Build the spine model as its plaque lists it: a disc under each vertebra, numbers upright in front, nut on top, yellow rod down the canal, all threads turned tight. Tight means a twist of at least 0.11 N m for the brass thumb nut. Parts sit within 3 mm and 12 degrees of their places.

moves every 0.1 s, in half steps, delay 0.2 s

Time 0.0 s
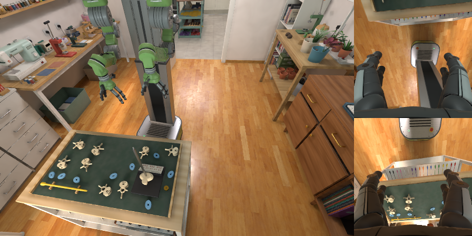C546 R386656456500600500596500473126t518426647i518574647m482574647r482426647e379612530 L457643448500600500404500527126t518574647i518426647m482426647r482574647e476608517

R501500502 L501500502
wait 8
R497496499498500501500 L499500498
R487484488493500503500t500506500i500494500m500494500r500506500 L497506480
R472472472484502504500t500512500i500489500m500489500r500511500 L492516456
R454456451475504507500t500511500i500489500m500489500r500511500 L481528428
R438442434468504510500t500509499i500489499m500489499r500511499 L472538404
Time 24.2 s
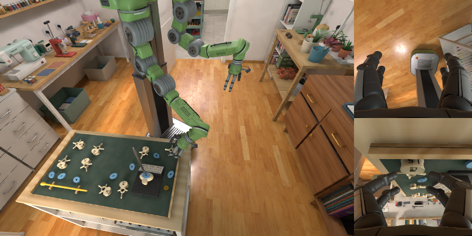C546 R480700385436577507489500401060t518462639i518538638m482538639r482462639e475619433 L585658484500600500440500420126t518574647i518426647m482426647r482574647e525612530

R500518500t500502500i500496500m500497500r500503500
Rt500501502i500495501m500496501r500504501
R497502503i500494499
Rm500496499r500504499
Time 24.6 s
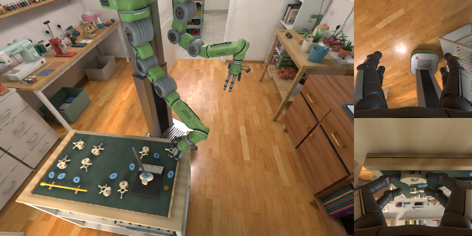C546 R480706384436577507489500401047t518469634i518532635m482532635r482468635e476620432 L585658484500600500440500420126t518574647i518426647m482426647r482574647e525612530

Rt500502498i500497498m500497498r500503498
Rt500503498i500497498
Rt500504497i500497497m500498498r500502498
Rt500506495i500493495m500496495r500504495
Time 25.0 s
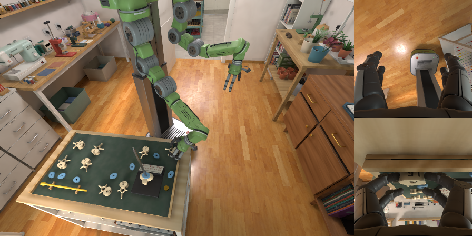C546 R480706385436577507489500401045t518468634i518530633m482527633r482473633e476621432 L585658484500600500440500420126t518574647i518426647m482426647r482574647e525612530

hold
R500494500
R500478500
R502460499500498500500
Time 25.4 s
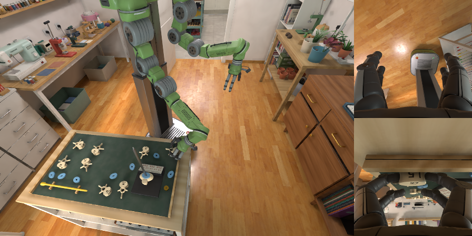C546 R480706384436577507489500401043t518470631i518530631m482523628r482477628e476620432 L585658484500600500440500420126t518574647i518426647m482426647r482574647e525612530

R509444490500488500500m500500501r500500501
R519430476500476500500
R529420463500464500500
R539416455501456502500
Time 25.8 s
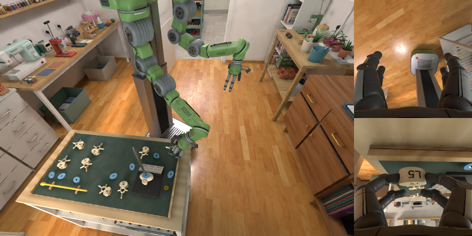C546 R482694381436577501498500400043t518470631i518530631m482523629r482477629e474617435 L585658484500600500440500420126t518574647i518426647m482426647r482574647e525612530

R545422455501452502500
R550424451500450500500
R552428452500450500500
R557430453498450501500t500504499i500494498m500501500r500499500
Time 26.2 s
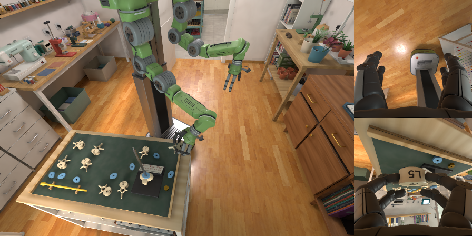C546 R491679372439577482529500404043t518470631i518530631m482523629r482477629e476615437 L585658484500600500440500420126t518574647i518426647m482426647r482574647e525612530

R555436453498454501500
R552440457500460500500
R539454468500470500500
R523470481500482500500
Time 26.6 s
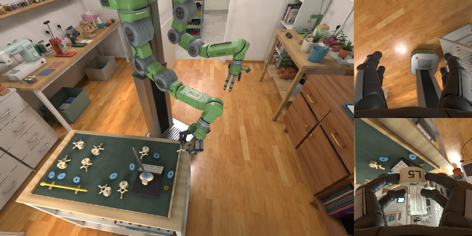C546 R505663359450577459563500423043t518470631i518530631m482524629r482476629e478612437 L585658484500600500440500420126t518574647i518426647m482426647r482574647e525612530

R510486492498492501500i500493498m500499500
Rr500501500
hold
hold
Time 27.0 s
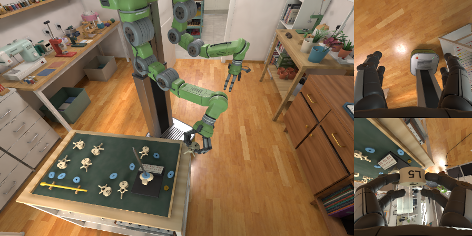C546 R508659356454576455570500428043t518470631i518530631m482523629r482476629e480612436 L585658484500600500440500420126t518574647i518426647m482426647r482574647e525612530

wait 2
R496500501
hold
R498498501
hold
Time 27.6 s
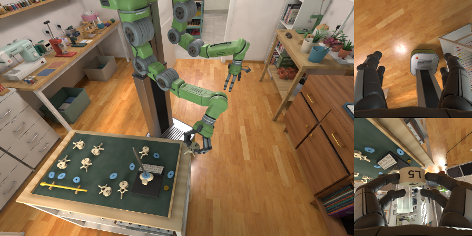C546 R508659356454576455570500428044t518470631i518530631m482523629r482477629e479612436 L585658484500600500440500420126t518574647i518426647m482426647r482574647e525612530

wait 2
B495497500
B486492499
B476485498
B467480497
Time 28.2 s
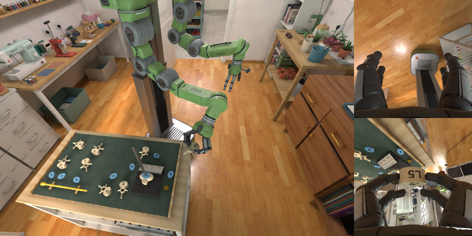C546 R506659356453576455570500428044t518470631i518530631m482523629r482477629e476612437 L583659484499600500439500420126t518574647i518426647m482426647r482574647e522612530

R485496501501500497500 B459475496
B453472496
B448469496
B446467496
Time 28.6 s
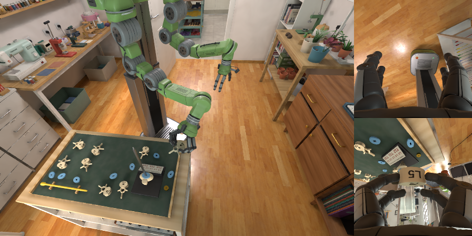C546 R479659359453577456569500427044t518470631i518530631m482523629r482477629e455612439 L558658485500600500438500421126t518574647i518426647m482426647r482574647e502612532

B444466495
B445467495
B448469495
B451470496
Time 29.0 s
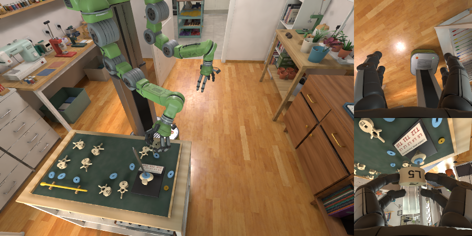C546 R453659361453577457568500426044t518470631i518530631m482523629r482477629e426612442 L533658487500600500437500422126t518574647i518426647m482426647r482574647e474612534

B456473496
B464478497
B472484498
R507500502 B481489499
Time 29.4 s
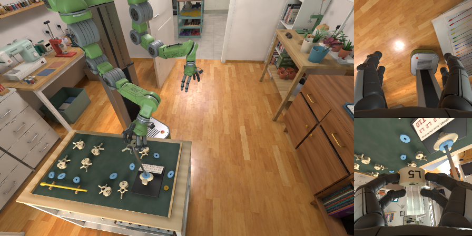C546 R427659363453577457567500426044t518470631i518530631m482523629r482477629e403612444 L509657488500600500437500423126t518574647i518426647m482426647r482574647e452613536

B492495499
hold
hold
hold
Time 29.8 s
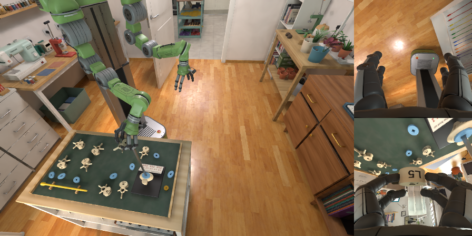C546 R422659364452577457567500425044t518470631i518530631m482523629r482477629e397612445 L504658489500600500436500423126t518574647i518426647m482426647r482574647e447613537

hold
hold
hold
hold
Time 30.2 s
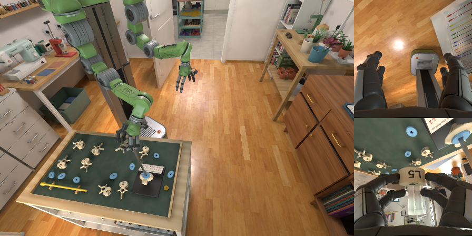C546 R423659364452577457567500425044t518470631i518530631m482523629r482477629e397612445 L505658489500600500436500423126t518574647i518426647m482426647r482574647e446612537

hold
hold
R502482495500492500500
R504460488500482500500
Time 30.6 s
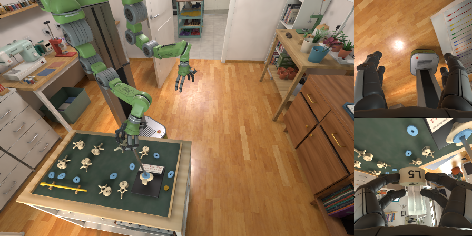C546 R422659364452577457567500425044t518470631i518530631m482523629r482477629e397612445 L504658489500600500436500423126t518574647i518426647m482426647r482574647e447612537

R508432482500472500500
R512410476500466500500
R518396474500462500500
R524392474500462500500
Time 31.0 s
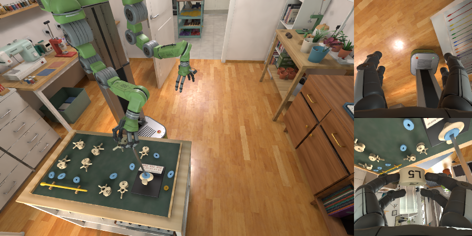C546 R425646360461577449580500440044t518470631i518530631m482523629r482477629e395610446 L504658489500600500436500423126t518574647i518426647m482426647r482574647e446612537

R532392471500460500500
R538398464500460500500
R546416457499460498500t500504499i500492497
R551436449497458499500
